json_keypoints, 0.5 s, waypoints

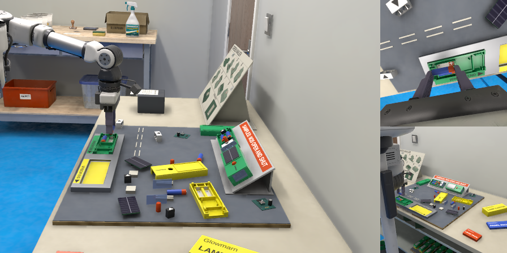R 503 278 894, 0 1 -100, -1 -100 -1, 49. Base. Camera 671 -965 1346, 6 94 -33, 100 -5 5
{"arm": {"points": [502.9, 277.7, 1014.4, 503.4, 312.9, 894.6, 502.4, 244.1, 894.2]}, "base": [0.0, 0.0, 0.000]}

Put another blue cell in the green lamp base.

{"arm": {"points": [498.4, 273.8, 998.6, 499.2, 305.5, 878.5, 499.2, 241.7, 878.6]}}
